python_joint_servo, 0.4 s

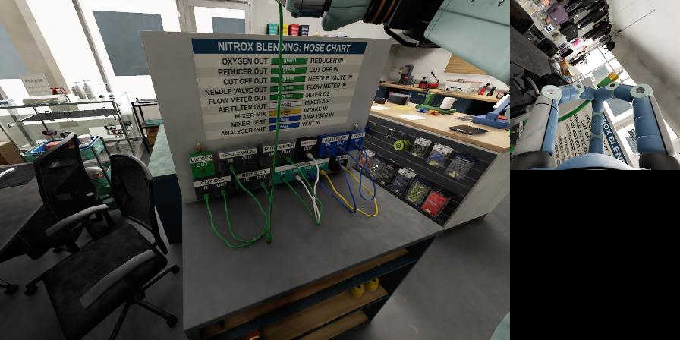R joints 35 -5 72 106 89 -18, 449 33 661, 53 83 17, 68 -53 51, 0, tips 0 -7 134, 7 3 128, -5 8 134. Torso joints 149. Base. Head -17 32. Camera 69 183 562, 81 -25 -53, -30 -95 0
arm.servo_j([0.613, -0.092, 1.265, 1.853, 1.547, -0.308])
arm.gripper.move(0.000)
arm.move_thumb(0.000, -0.007, 0.134)
arm.move_index(0.007, 0.003, 0.128)
arm.move_middle(-0.005, 0.008, 0.134)
torso.move(0.149)
base.move(0.000, 0.000, 0.000)
head.move(-0.303, 0.553)

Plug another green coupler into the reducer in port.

arm.servo_j([0.613, -0.092, 1.264, 1.853, 1.547, -0.307])
arm.gripper.move(0.014)
arm.move_thumb(0.000, 0.013, 0.116)
arm.move_index(-0.008, -0.005, 0.115)
arm.move_middle(0.020, -0.011, 0.106)
